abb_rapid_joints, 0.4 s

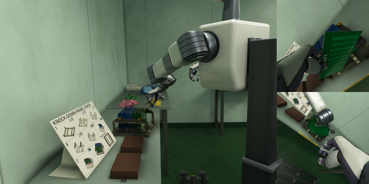R joints 70 79 -69 115 98 -58 -18, 480 -300 1174, 0 0 -100, 64 76 0, 11, tips 15 34 124, 23 60 125, 6 60 125, -10 40 66, -22 39 59. L joints 69 -10 -89 48 30 -99 99, 635 -15 1010, -3 23 -97, -75 -65 -13, 0, tips 19 -40 124, 26 -52 126, 3 -49 124, -10 -43 55, -22 -42 51. Torso joints 873. Base. Camera -451 847 1336, 81 -56 -16, -58 -82 -5
T_ROB_R: MoveAbsJ [70.2,79.0,-68.5,114.6,98.2,-57.8,-17.9], vmax, fine, tool0;
T_ROB_R: g_MoveTo 11.4;
T_ROB_R: Set_thumb [14.6,33.6,124.0];
T_ROB_R: Set_index [23.2,59.8,125.2];
T_ROB_R: Set_middle [6.0,60.1,125.2];
T_ROB_R: Set_ring [-9.8,40.4,65.8];
T_ROB_R: Set_little [-21.6,38.7,59.5];
T_ROB_L: MoveAbsJ [68.8,-10.3,-89.4,47.9,29.6,-98.7,98.7], vmax, fine, tool0;
T_ROB_L: g_MoveTo 0.0;
T_ROB_L: Set_thumb [19.3,-40.0,124.4];
T_ROB_L: Set_index [25.8,-51.9,125.6];
T_ROB_L: Set_middle [3.2,-48.6,123.8];
T_ROB_L: Set_ring [-9.9,-43.4,55.5];
T_ROB_L: Set_little [-21.9,-41.6,50.6];
Set_torso [872.6];
Set_base [0.0,0.0,0.0];

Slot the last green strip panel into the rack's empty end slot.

T_ROB_R: MoveAbsJ [70.2,78.9,-68.6,114.6,98.1,-57.8,-17.8], vmax, fine, tool0;
T_ROB_R: g_MoveTo 11.6;
T_ROB_R: Set_thumb [14.6,33.7,124.0];
T_ROB_R: Set_index [23.2,60.1,125.3];
T_ROB_R: Set_middle [6.0,60.9,125.3];
T_ROB_R: Set_ring [-9.8,40.4,65.4];
T_ROB_R: Set_little [-21.4,38.6,59.5];
T_ROB_L: MoveAbsJ [68.6,-18.0,-90.9,36.8,30.6,-101.6,91.7], vmax, fine, tool0;
T_ROB_L: g_MoveTo 0.3;
T_ROB_L: Set_thumb [16.3,-61.1,114.3];
T_ROB_L: Set_index [19.9,-38.2,119.1];
T_ROB_L: Set_middle [5.5,-45.4,122.1];
T_ROB_L: Set_ring [-10.1,-43.7,55.4];
T_ROB_L: Set_little [-21.6,-41.6,50.6];
